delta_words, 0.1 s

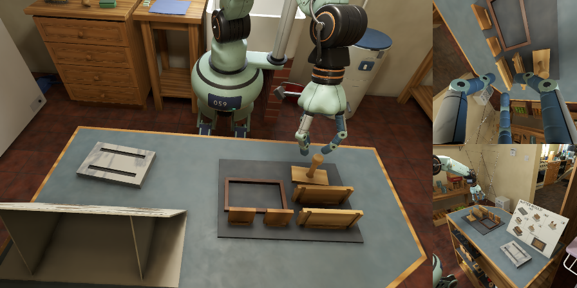R 237 431 400, 2 94 -33, 79 19 59, 39, tips 0 -28 147, 24 14 146, -24 14 146. Base. Camera 655, 3 73 68, 100 -3 0

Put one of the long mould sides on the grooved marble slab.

R right 28 down 16 near 4 tipaway 1 ccw 18 tipleft 6 open 1i500500500m500500500 B500500500
